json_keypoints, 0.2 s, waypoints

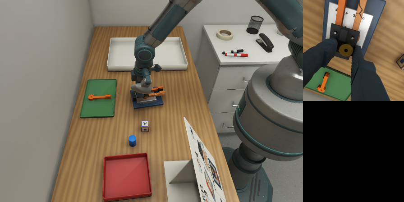R 595 185 66, 10 -4 -99, -59 80 -9, 33. Base. Camera 282 788 736, 27 -63 -73, -91 -42 3
{"arm": {"points": [582.6, 189.4, 184.9, 610.2, 163.8, 67.9, 579.0, 206.5, 63.2]}, "base": [0.0, 0.0, 0.000]}

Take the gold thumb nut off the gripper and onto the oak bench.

{"arm": {"points": [584.2, 187.6, 181.8, 606.9, 169.0, 64.2, 586.7, 196.2, 60.9]}}
